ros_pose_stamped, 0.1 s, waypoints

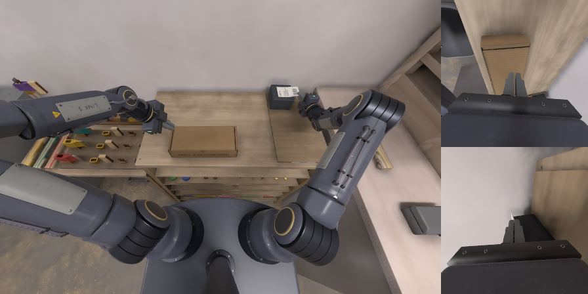R 713 -406 94, 97 15 -19, -19 -3 -98, 0. L 442 210 163, 27 -36 -89, 96 -1 29, 3. Base. Head 1 60. Camera 40 0 694, 50 1 -87, 2 -100 0
right_pose: {position: {x: 0.7127, y: -0.4056, z: 0.0944}, orientation: {x: -0.585, y: 0.502, z: -0.416, w: 0.482}}
right_gripper: {position: 0.0002}
left_pose: {position: {x: 0.4417, y: 0.2098, z: 0.1630}, orientation: {x: 0.709, y: 0.667, z: -0.027, w: 0.228}}
left_gripper: {position: 0.0031}
base: {forward: 0.0000, left: 0.0000, turn_left: 0.000}
head: {pan: 0.016, tilt: 1.043}

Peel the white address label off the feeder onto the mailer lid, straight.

right_pose: {position: {x: 0.7128, y: -0.4042, z: 0.1026}, orientation: {x: -0.585, y: 0.504, z: -0.414, w: 0.482}}
right_gripper: {position: 0.0000}
left_pose: {position: {x: 0.4419, y: 0.2099, z: 0.1632}, orientation: {x: 0.709, y: 0.667, z: -0.027, w: 0.228}}
left_gripper: {position: 0.0066}
base: {forward: 0.0000, left: -0.0003, turn_left: 0.000}
head: {pan: 0.013, tilt: 1.036}
